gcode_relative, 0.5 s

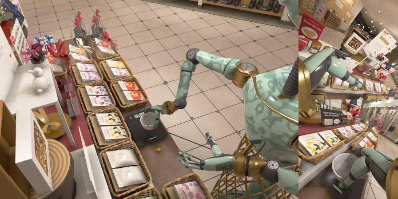R 410 -358 118, 52 16 -84, 29 -96 -1, 81, tips 2 -3 103, 21 112 91, 2 89 107. L 399 55 463, 22 -96 -15, -96 -24 17, 81, tips 13 10 103, 18 -89 104, 3 -89 105. Camera 635 415 1046, -20 -69 -70, -95 30 -2

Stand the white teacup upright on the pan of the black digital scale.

T1 G91 G1 X-1.9 Y-24.9 Z-28.6 A-0.1 B0.4 C-1.1 S75.7
